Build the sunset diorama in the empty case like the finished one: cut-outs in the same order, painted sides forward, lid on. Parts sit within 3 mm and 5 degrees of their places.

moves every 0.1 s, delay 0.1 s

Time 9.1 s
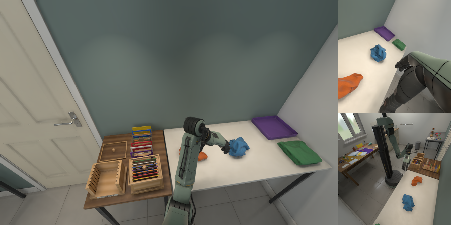C539 R553650360502600503598497521115t519487648i527625649m505626650r484626645e507655289 E477539

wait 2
Ri501500500m501500500r500488501
Ri502500500m502500500r500451492
Ri503500500m502500500r502431465
Rm502500500r503443438
Rr504475446
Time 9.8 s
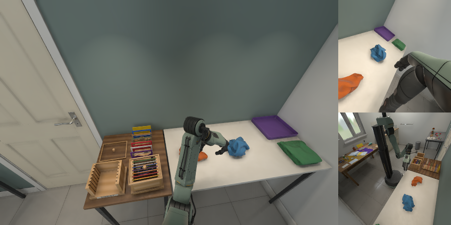C539 R553650360502600503598497521115t519487648i529625649m507626650r483574634e507655289 E477539

Rr501495472
Rr500500492
Ri500499500
R498500502t500504501i500494501m500496500
R494499506t500507501i500491501m500493500
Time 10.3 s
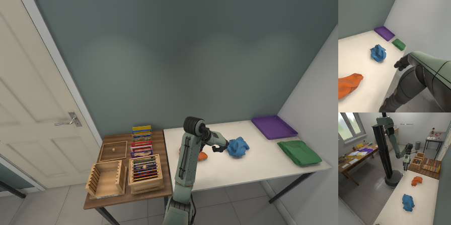C539 R553650360502600503598497521115t519487648i530624649m508626650r487549580e507655289 E477539

R486498512500499499500t500509501i500489500m500490500
R477497519500497498500t500510500i500490500m500490500
R467496527501493496500t500510500i500490500m500489500
R458495532503487493500t500510500i500490500m500489500
R451494534505481489500t500510500i500490500m500489500
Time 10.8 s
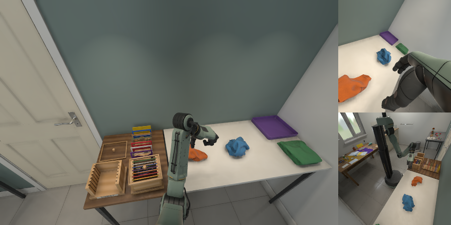C539 R541649370507600505595492529086t520502649i530606650m508610650r487549580e502654293 E477539

R446494533507475485500t500511500i500490500m500490500
R445494529510471484500t500511500i500489500m500490500
R447495523512468485500t500510500i500489500m500489500
R452496518515468486500t500510500i500489500m500489500
R457496514516469488500t500509500i500489500m500489500
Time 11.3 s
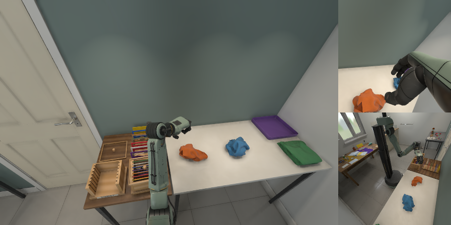C539 R514645387526592529563461567053t520519649i530589650m508592650r487549580e490659284 E477539

R459497511517470490500t500509500i500489500m500490500
R460497509517471493500t500510500i500489500m500489500
R461498507517472495500t500510500i500494500m500489500
R465498505516475497500t500511500i500495500m500495500
R467498503514478499500t500504500m500495500
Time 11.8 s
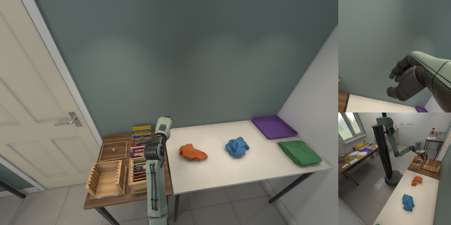C539 R490643395514574566515433572022t520534649i530574650m508575650r487549580e490666263 E477539

R468497502513479500500t500504500
R465497501513481500500t500502499i500498499m500498499
R461496500512482501500t500507498i500496498m500497498r500500498
R460496499510485502500t499500500i501500500m501500500r500499500
R464496497507490502500t500503500i500499500m500499500r500500499
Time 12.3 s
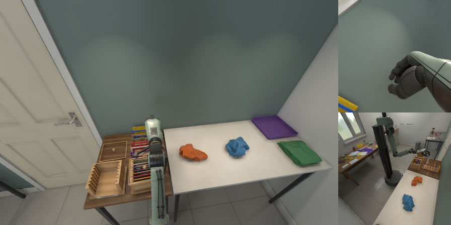C539 R469640396488557581491418556009t520542648i530569649m508571649r487549579e491668256 E477539

R471497497504494501500t501506498i499498499m500497499r500500497
R481498497t500500501i500501500m500500501r500500501
R490499498500499501500r500500502
R496499499t499496501m500502501
Rt500499500
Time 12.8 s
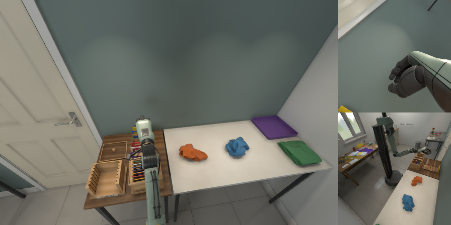C539 R457639395481552583488415551009t520542649i531570649m508570650r487548579e490668255 E477539

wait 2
B500500499
B500500496
B499500492
B499500487
B498500482
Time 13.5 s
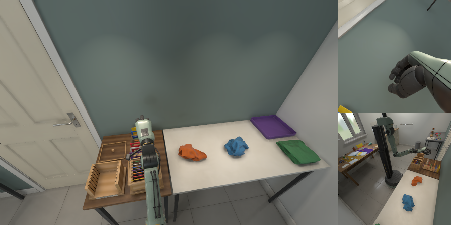C539 R457639395481553583488415551011t519541649i531571650m508571650r487548580e490668255 E477539

B498500478
R501500500 B498500474
B497500470
B497500465
R501500500 B497500461
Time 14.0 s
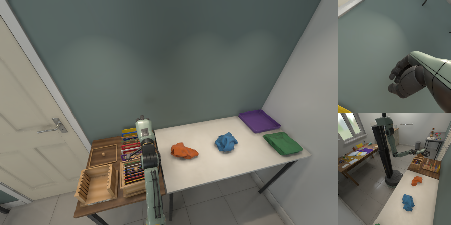C539 R457639395481553583488415551011t519541649i531571650m508571650r487548580e490668255 E477539

B496500458
B495500455
B495500451
B495500448
B495500445
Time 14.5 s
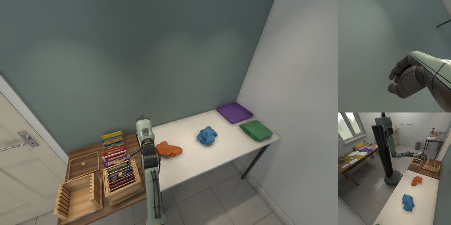C539 R457639395481553583488415551011t519541649i531571650m508571650r487548580e491668255 E477539

R501500500 B495500442
B495500439
B494500437
B494500436
B494500434
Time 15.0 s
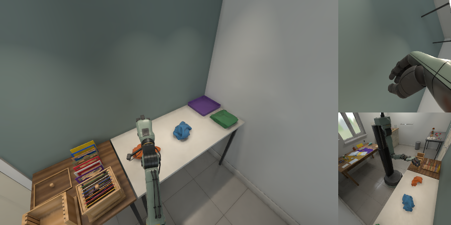C539 R457639395481553583488415551011t519541649i531571650m508571650r487548580e490668255 E477539

B494500432
B493500431
B493500430
B493500429
B494501429
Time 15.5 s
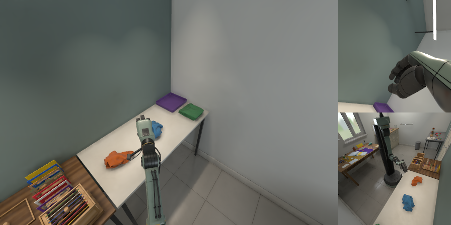C539 R457639395481553583488415551011t519541649i531571650m508571650r487548580e490668255 E477539

B494501430
B493501430
B493501430
B494501431
B494501433
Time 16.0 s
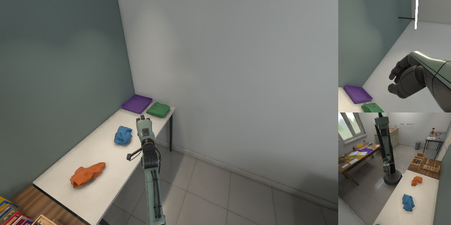C539 R457639395481553583488415551011t519541649i531571650m508571650r487548580e491668255 E477539

B494501434
B494500436
B494500438
B494500441
B495500443
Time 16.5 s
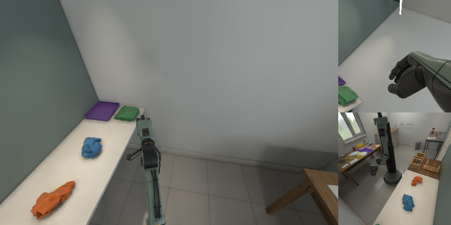C539 R457639395481553583488415551011t519541649i531571650m508571650r487548580e490668255 E477539

B495500445
B495500448
B496500452
B496500456
R499500500 B496500459
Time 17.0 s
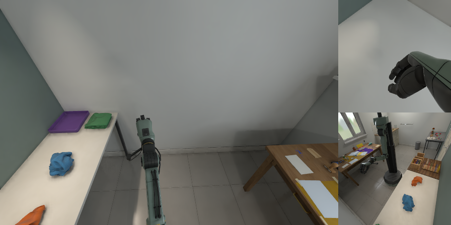C539 R457639395481553583488415551011t519541649i531571650m508571650r487548580e490668255 E477539

B496500463
B497500467
B497500471
B498500475
B498500479
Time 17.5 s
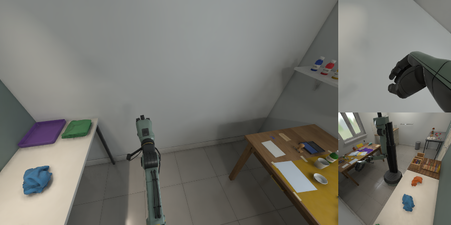C539 R457639395481552583488415551011t519541649i531571650m508571650r487548580e491668255 E477539

R499500500 B499500484
B499500488
R499500500 B499500493
hold
B504500503
